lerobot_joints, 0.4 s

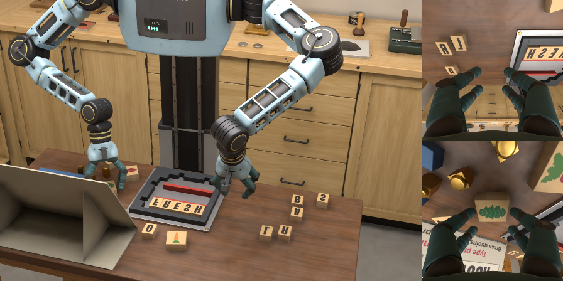R joints 11 53 -65 120 -162 60 131, 326 -149 33, 30 16 -94, -48 88 -1, 56, tips 19 -36 131, 19 36 131, -19 37 131, -19 -36 131. L joints 81 46 -109 92 -84 81 -51, 396 233 132, -36 4 -93, -10 -99 0, 36, tips 19 26 131, 19 -26 131, -19 -26 131, -19 26 131. Torso joints 910. Base. Camera 1584 391 991, -84 -16 -51, -19 98 0
{"right_j1.pos": 11.3, "right_j2.pos": 52.9, "right_j3.pos": -65.1, "right_j4.pos": 120.3, "right_j5.pos": -162.4, "right_j6.pos": 60.3, "right_j7.pos": 130.8, "right_grip.pos": 50, "right_thumb_x.pos": 18.6, "right_thumb_y.pos": -36.1, "right_thumb_z.pos": 131.3, "right_index_x.pos": 18.6, "right_index_y.pos": 36.2, "right_index_z.pos": 131.1, "right_middle_x.pos": -18.6, "right_middle_y.pos": 36.7, "right_middle_z.pos": 131.5, "right_ring_x.pos": -18.6, "right_ring_y.pos": -36.1, "right_ring_z.pos": 131.1, "left_j1.pos": 80.5, "left_j2.pos": 45.7, "left_j3.pos": -109.3, "left_j4.pos": 92.2, "left_j5.pos": -83.7, "left_j6.pos": 80.5, "left_j7.pos": -51.0, "left_grip.pos": 32, "left_thumb_x.pos": 18.6, "left_thumb_y.pos": 26.1, "left_thumb_z.pos": 130.6, "left_index_x.pos": 18.6, "left_index_y.pos": -26.2, "left_index_z.pos": 131.1, "left_middle_x.pos": -18.6, "left_middle_y.pos": -25.6, "left_middle_z.pos": 131.0, "left_ring_x.pos": -18.6, "left_ring_y.pos": 25.7, "left_ring_z.pos": 131.2, "t1.pos": 909.5, "forward.pos": 0.0, "left.pos": 0.0, "turn_left.pos": 0.0}

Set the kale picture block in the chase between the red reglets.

{"right_j1.pos": 11.2, "right_j2.pos": 52.9, "right_j3.pos": -65.1, "right_j4.pos": 120.3, "right_j5.pos": -162.4, "right_j6.pos": 60.2, "right_j7.pos": 130.9, "right_grip.pos": 41, "right_thumb_x.pos": 18.6, "right_thumb_y.pos": -31.1, "right_thumb_z.pos": 131.3, "right_index_x.pos": 18.6, "right_index_y.pos": 31.2, "right_index_z.pos": 131.1, "right_middle_x.pos": -18.6, "right_middle_y.pos": 31.7, "right_middle_z.pos": 131.5, "right_ring_x.pos": -18.6, "right_ring_y.pos": -31.1, "right_ring_z.pos": 131.1, "left_j1.pos": 80.5, "left_j2.pos": 45.7, "left_j3.pos": -109.3, "left_j4.pos": 92.1, "left_j5.pos": -83.7, "left_j6.pos": 80.5, "left_j7.pos": -51.0, "left_grip.pos": 32, "left_thumb_x.pos": 18.6, "left_thumb_y.pos": 26.5, "left_thumb_z.pos": 130.6, "left_index_x.pos": 18.6, "left_index_y.pos": -26.3, "left_index_z.pos": 131.0, "left_middle_x.pos": -18.6, "left_middle_y.pos": -25.4, "left_middle_z.pos": 130.4, "left_ring_x.pos": -18.6, "left_ring_y.pos": 25.9, "left_ring_z.pos": 131.2, "t1.pos": 909.5, "forward.pos": -0.1, "left.pos": 0.0, "turn_left.pos": 0.0}
